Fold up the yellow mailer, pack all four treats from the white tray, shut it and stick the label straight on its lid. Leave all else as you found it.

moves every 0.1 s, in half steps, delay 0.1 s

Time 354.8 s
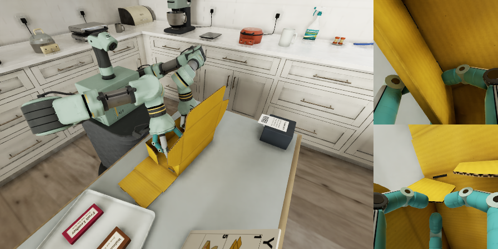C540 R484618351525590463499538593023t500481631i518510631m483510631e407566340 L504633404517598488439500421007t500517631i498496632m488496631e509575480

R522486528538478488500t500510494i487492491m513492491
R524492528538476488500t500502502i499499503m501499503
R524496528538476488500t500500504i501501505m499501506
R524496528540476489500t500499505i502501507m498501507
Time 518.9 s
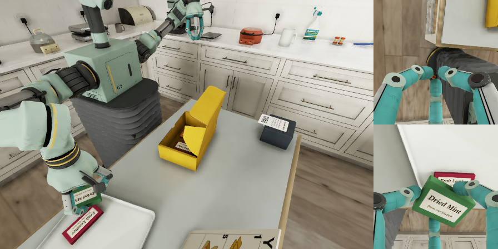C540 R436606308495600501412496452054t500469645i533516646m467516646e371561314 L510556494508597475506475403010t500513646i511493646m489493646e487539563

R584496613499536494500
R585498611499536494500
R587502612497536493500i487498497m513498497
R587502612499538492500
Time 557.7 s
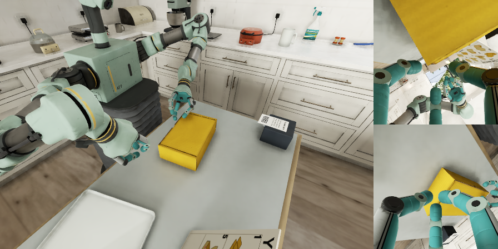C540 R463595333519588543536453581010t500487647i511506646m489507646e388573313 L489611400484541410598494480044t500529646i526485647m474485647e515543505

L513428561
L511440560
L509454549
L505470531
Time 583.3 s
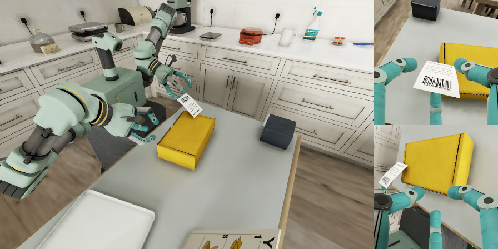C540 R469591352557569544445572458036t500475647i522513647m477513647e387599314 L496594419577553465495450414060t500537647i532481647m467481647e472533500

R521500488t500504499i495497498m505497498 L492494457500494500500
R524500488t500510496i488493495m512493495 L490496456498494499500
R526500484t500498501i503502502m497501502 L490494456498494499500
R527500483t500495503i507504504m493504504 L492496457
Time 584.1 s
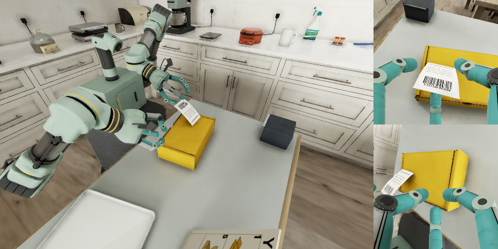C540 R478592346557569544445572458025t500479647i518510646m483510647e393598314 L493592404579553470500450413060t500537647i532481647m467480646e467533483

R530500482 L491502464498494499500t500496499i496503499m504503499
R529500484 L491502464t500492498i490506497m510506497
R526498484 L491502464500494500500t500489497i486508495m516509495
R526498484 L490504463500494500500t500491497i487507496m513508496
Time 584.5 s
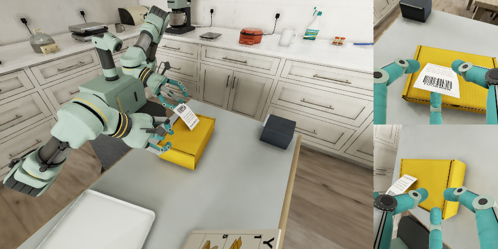C540 R483592343556569545445572458026t500479647i518510647m482510647e397597315 L492593397580553472503450414050t500533646i528484646m470483646e464534476

R525498486 L490504463t500492497i489506496m511506496
R522500486 L489504465498496499500t500498499i496502499m504502499
R518498488 L490502466500496500500t500498499i497502499m503502499
R516498492 L490502466500494500500t500501500i501499500m499499500
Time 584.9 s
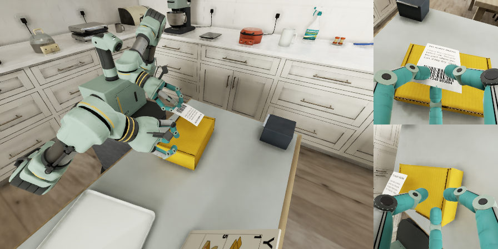C540 R487593340556569545445572458026t500479647i518510647m482510647e401596316 L490594391581553475506450414022t500522643i514492641m484491641e461535468

R515498493 L491504464500494500500t500499499i499501499m501501499
R514498495 L490504463498494499500t500501500i502499500m498499500
R511498495 L490504463498496499500t500499500i499501500m501501500
R507496497 L489502467500496500500t500498499i498501499m502501499
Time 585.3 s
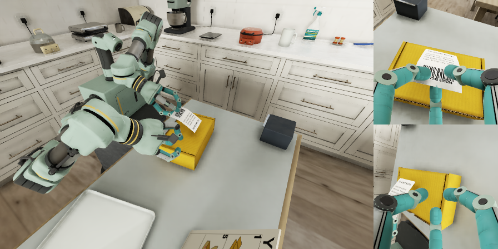C540 R490593338556569545445572458026t500479647i518510647m482510647e403596316 L489595384582553477509450414022t500522642i514492641m484491641e458537461

R503496500 L494500478t500490498i491505497m509505497
R502496501 L497500490500498500500t500490498i491505497m509505497
Lt500492499
Lt500494500i494503499m506504499
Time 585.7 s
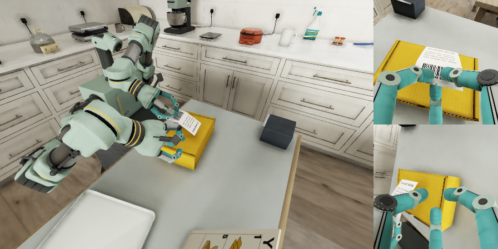C540 R491593337556569545445572458026t500479647i518510647m482510647e404595317 L488596380582553479510450414007t500514641i508495639m490494639e456539456

Lt500497500i497501500m503502500
L498496503t500499501i499500501m502501501
Lt500499501i498500501
Lt500500502i500500502m501500502
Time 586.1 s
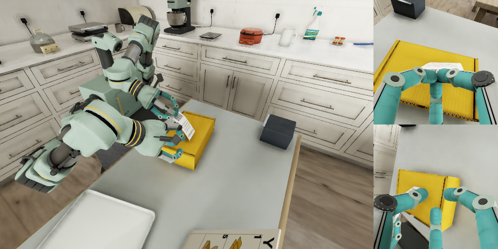C540 R491593337556569545445572458026t500479647i518510647m482510647e404595317 L488596380582553479510450414002t500511642i506497640m492496640e456539456

L498496503t500501502i502499502m499499502
Lt500502502i503498503m498498503
Lt500502502i503497503m497498503
Lt500507503i509494504m492495504
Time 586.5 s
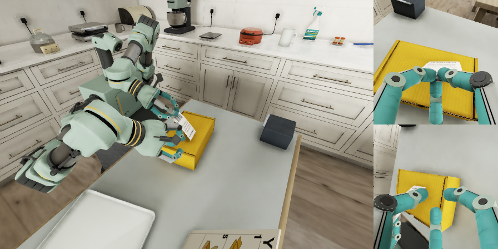C540 R491593337556569545445572458026t500479647i518510647m482510647e404595317 L487596380582553479510450414005t500512644i508496643m491495643e456539456

Lm492495503
Lt500505501m493496503
Lm495497502
Lm497498501
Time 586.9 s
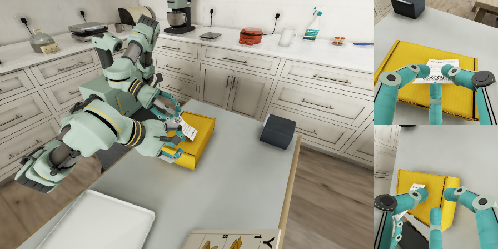C540 R491593337556569545445572458026t500479647i518510647m482510647e404595317 L487596380582553479510450414022t500518647i516491646m483490647e456539456

Lm499499500
Lm500500499
Lm501501499
R499496504 Lm501501499
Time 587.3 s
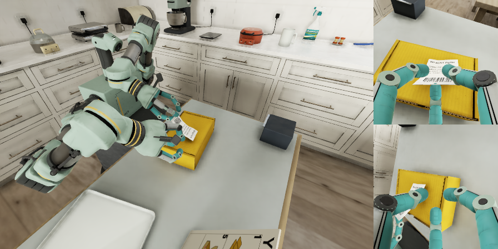C540 R491593337556569545445572458026t500479647i518510647m482510647e404595317 L487596380582553479510450414025t500519647i517490647m481489648e456539456

R499496504498500499500 L499496504m502501499
hold
Lm502501500
Lm502501500
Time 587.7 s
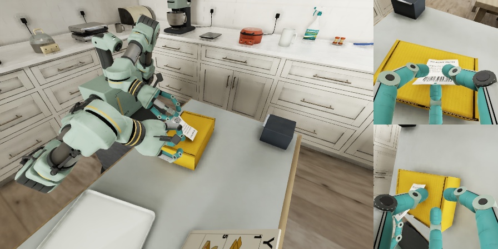C540 R491593337557569544445572457026t500479647i518510647m482510647e404595317 L487595380582553479510450414023t500519647i517490647m482490647e456539456

hold
Lm501501500
hold
hold
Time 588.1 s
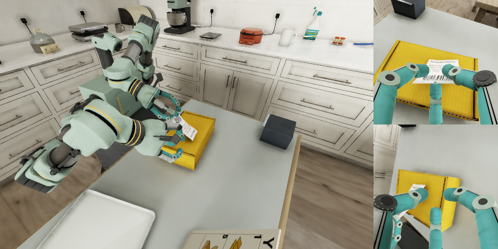C540 R491593337557569544445572457026t500479647i518510647m482510647e404595317 L487595380582553479510450414022t500519647i517490647m484491647e456539456

L499498502
L500500503
hold
L500498503
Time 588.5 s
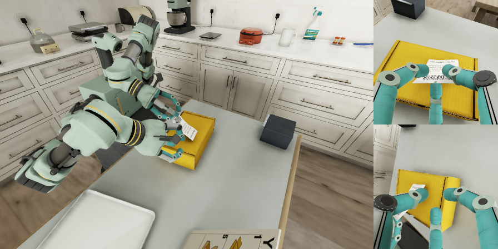C540 R491593337557569544445572457026t500479647i518510647m482510647e404595317 L487596380582553479510450414022t500519647i517490647m484491647e456539456

hold
hold
hold
hold
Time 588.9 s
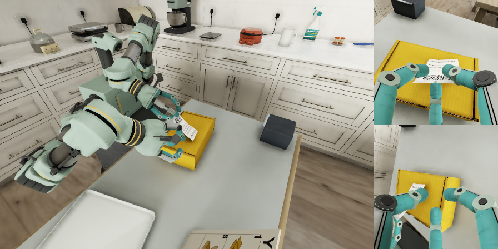C540 R491593337557569544445572457026t500479647i518510647m482510647e404595317 L488596380582553479510450414022t500519647i517490647m484491647e456539456

Lm499499500e520512492
Le537520490
Le551528488
Le551530488
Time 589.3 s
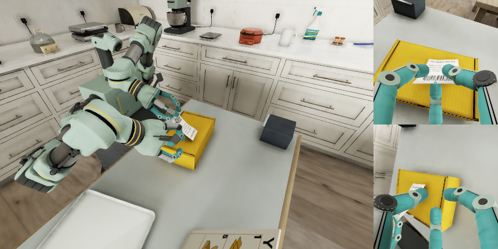C540 R491593337557569544445572457026t500479647i518510647m482510647e404595317 L488595380582553479510450414023t500519647i517490647m483490647e458540456

L504490501501502498500
R498496503 L511482495505504496500
L517478493509506494500
L523484489511508495500
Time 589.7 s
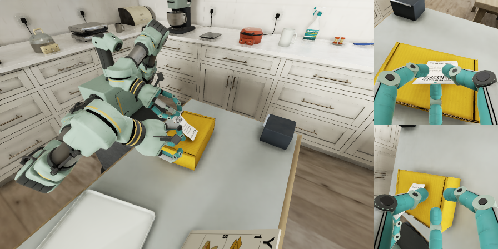C540 R492593337557569544445572457026t500479647i518510647m482510647e404595317 L489594379582553479509451413023t500519647i517490647m483490647e465544455

L523496489510508497500m501500500
L520510492507506497500
L510518497m501501500
L498526503
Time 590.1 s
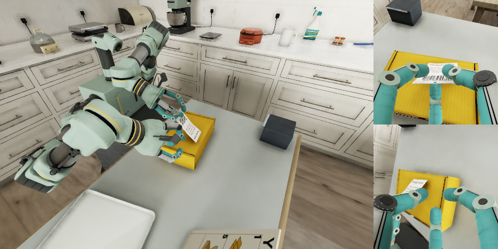C540 R491593337557569544445572457026t500479647i518510647m482510647e404595317 L493594377583552479504456410022t500519647i517490647m484490647e465544455

L490526507
L486528509
L486528509
L484528508
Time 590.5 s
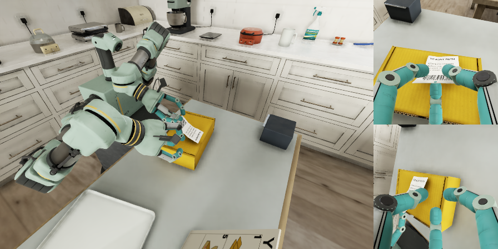C540 R491593337557569544445572457026t500479647i518510647m482510647e404595317 L491599378583552478504456410022t500519647i517490647m484491647e466545453

L484528508m499500500
L484528508
L490520507
L494510505
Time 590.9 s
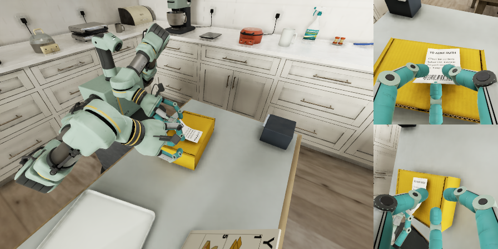C540 R491593337557569544445572457026t500479647i518510647m482510647e404595317 L489604379583552478504456410022t500519647i517490647m483491647e466547452

hold
hold
Lm500499500
hold
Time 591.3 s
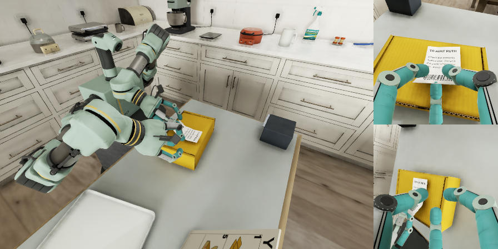C540 R491593337557569544445572457026t500479647i518510647m482510647e404595317 L488605379583552478504456410022t500519647i517490647m483491647e466547451

Le511510495
Le522518494
Le530524492
L499498502503502500500
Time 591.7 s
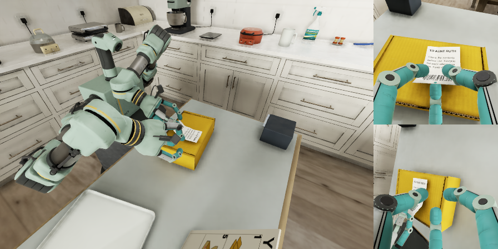C540 R491593337557569544445572457026t500479647i518510647m482510647e404595317 L488605379583552478504456410023t500519647i517490647m483490647e467548451

L498502503507504497500e513516489
L495506504511506495500
L493510503514508495500m500500499
L493510503516508495500
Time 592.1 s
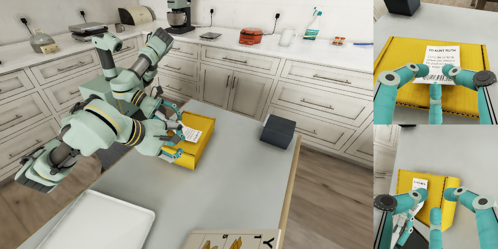C540 R491593337557569544445572457026t500479647i518510647m482510647e404595317 L488606379583552479501460408023t500519647i517490647m483490647e470550450

L493510503516508495500m500501500
L493508503514506495500
hold
hold
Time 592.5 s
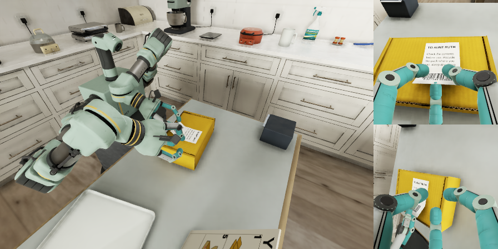C540 R491593337557569544445572457026t500479647i518510647m482510647e404595317 L487608379584551480496468405022t500519647i517490647m483491646e468550449

hold
R506502522500484500500
R514506542500470500500
R521512560500458500500
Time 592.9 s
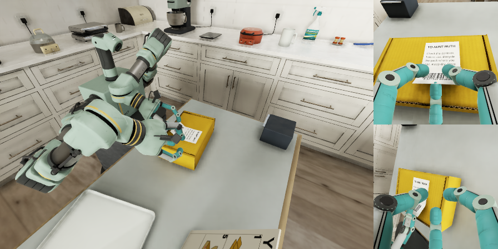C540 R492593338555569547447572455026t500479647i518510647m482510647e404595317 L487608379584551480496469405022t500519647i517490647m483491646e468550448

R523512564500456500500
R522512565500454500500
R520512564500454500500
R521512567500452500500
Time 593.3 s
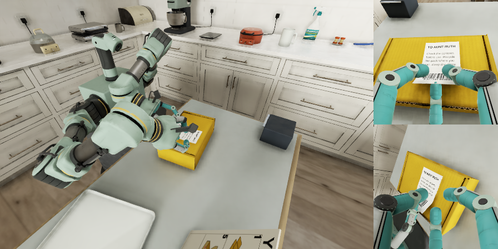C540 R495595349541569559460572443026t500479647i518510647m482510647e413595320 L487608379584551480496469405022t500519647i517490647m483491646e468550448

R521514567500454500500
R523520571500456500500 Lm501500500
R523526574500462500500
R521532570500472500500
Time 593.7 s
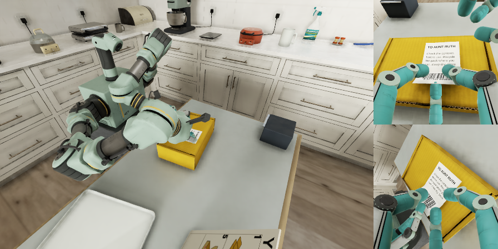C540 R499598360524569568477572435026t500479647i518510647m482510647e423593324 L487608379584551480496469405022t500519647i517490647m484491646e468550448

R518536565500482500500
R513538557
R511540550 Lm500499501
R505542534
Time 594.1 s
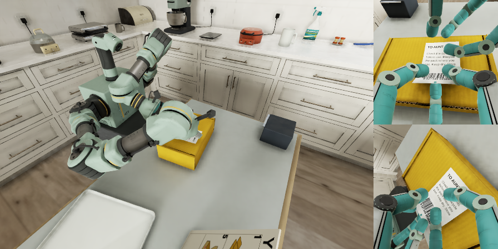C540 R502605370517569570484572433026t500479647i518510647m482510647e430596327 L487608379584551480496469405022t500519647i517490647m484491646e468550448

R502544518 Lm499499500
R500540507
R499532502
R499518502
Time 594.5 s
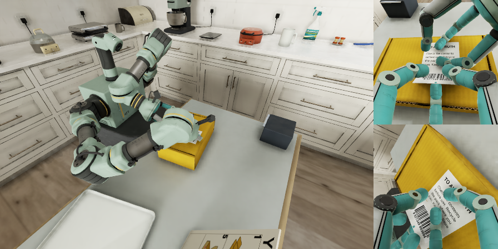C540 R502612373517569570484572433026t500479647i518510646m482510647e430602326 L487608379584551480496469405023t500519647i517490647m482490647e468550448

R499512504
Ri500504501 Lm502500499
Ri500505501m500505501 Lm503500499
Ri500506502
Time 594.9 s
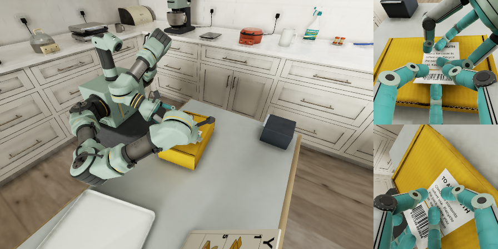C540 R502613373518569570484572433024t500479647i518506645m482507646e430603326 L487608379584551480496469405023t500519647i517490647m482490647e468550448

Ri501507502m499506502
Ri501508502m499507502 Lm503500499
Ri501509502m499508502
Ri501510502 L498498503m501501500
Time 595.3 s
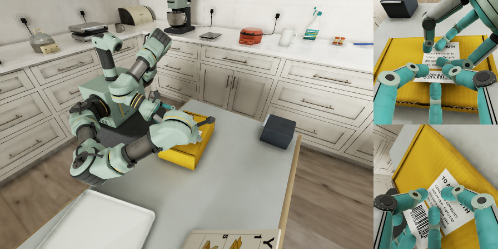C540 R502613373518569570484572433024t500479647i518507646m482507646e430603326 L487608379584551480496469405022t500519647i517490647m484490646e468550448

Rm499508502 L495498504m499501500
Ri500511503m499509502 L491498506
L488498506m499500500e505506496
Ri501511503m498509502 L487498508
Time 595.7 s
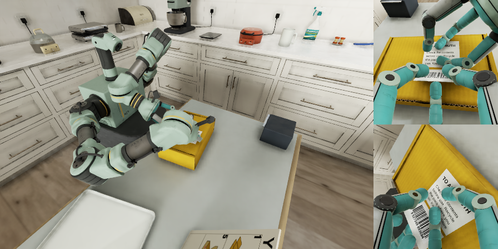C540 R502613373518569570485572433024t500479647i518508646m482509646e430603326 L486608379584551480496469405022t500519647i517490647m484491646e468550448

Ri501512502m498509502 L487500508
Rm498509502
Ri501512502m498510502
Ri501513502 L498498503
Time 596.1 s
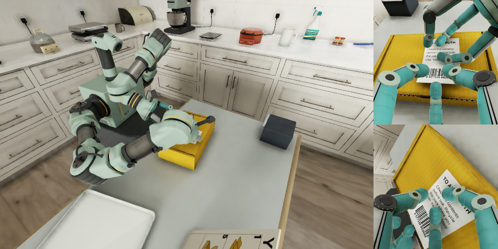C540 R502613373518569570485572433025t500479647i518509646m482509646e430603326 L484608380584551480496469405022t500519647i517490647m484491646e468551448

hold
Ri501513502m498510502
R500512503
R500510503i501514502 L500494503t500504500i503498500m496498500
R500496503 L496476509496500502500
R498480499m497510502 L493456520493500503500t500504500i503498500
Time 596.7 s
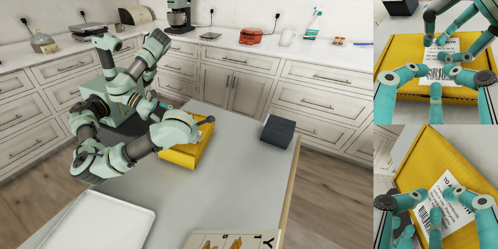C540 R502612373518569570485573433025t500479647i518509646m482510646e430603326 L484608380584551480496469405026t500521647i518490647m482490646e468551448

R491480481i502513502 L496438539489502505500t500510500i509495500m491495500
R483488465 L502428558485502507500t500515500i514492500m487492500
R481502464i501507501m500496500 L514428579481504509500
R488512479i500505500m502492499 L526432593479506509500
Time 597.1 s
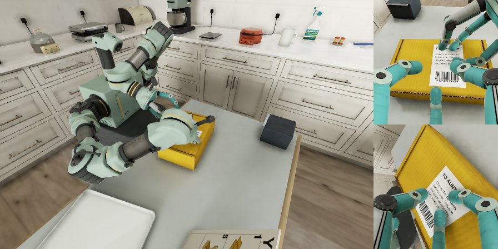C540 R501610370517569570484572433034t500479647i518519648m480519648e429601326 L484599387582552476496463407050t500534647i528484647m472484646e469546456

R494520491i500503500 L536440597479506509500
R498524499i500503500 L539448593481506509500i501500500
R499520502i501503501m501498499 L535458577488504506500
Ri502504502 L531468562492502504500t500504500i503498500m496498500
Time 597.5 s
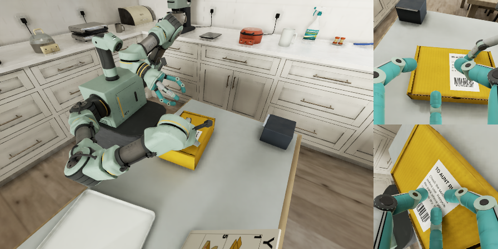C540 R500612367518569570485572433026t500479647i517512646m481511647e427602324 L489589402578553466495452413060t500538647i533481647m467481646e479541477

L531478549t500507500i506496500m494496500
R500508507i503507503 L530482541t500504500i503498500m497498500e525510548
R497492508i503508503m500502500 L526486536t500506500i506497500m494497500
R492478511 L525486533t500504500i503498500m496498500
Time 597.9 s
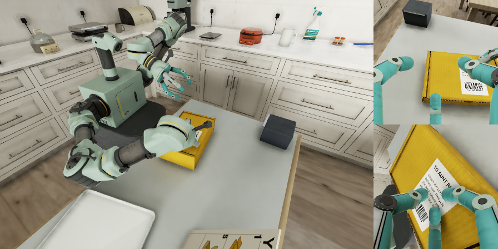C540 R500613367518569570484572433024t500479647i517508646m482509646e426603324 L495585410577553464495449414070t500543647i537478647m463479646e484542489

R469478519i503509503m500502501 L525486533t500507500i506497500m494497500
R447486529 L524486535t500503500i503498500m497498500
R444500526i500499500 L523486534t500506500i506497500m495497500
R459512520i499494499m500499500 L521486532t500503500i504498500
